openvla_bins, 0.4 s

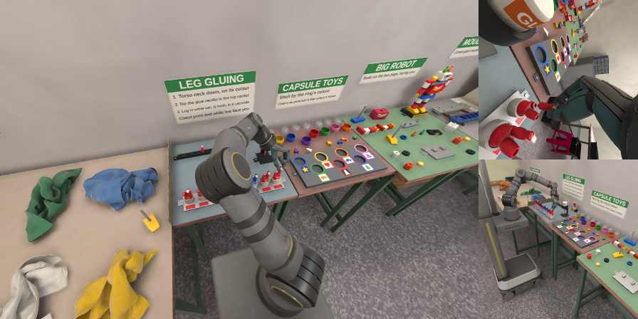R 165 30 702, 12 93 36, 97 -19 16, 1, tips 13 29 105, 14 48 106, 6 36 57. Base. Head -15 48. Camera 1442, 0 -67 -74

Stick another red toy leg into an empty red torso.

128 132 132 127 129 129 0 128 128 128 128 128 128 128 128 128 128 128 128 128 128
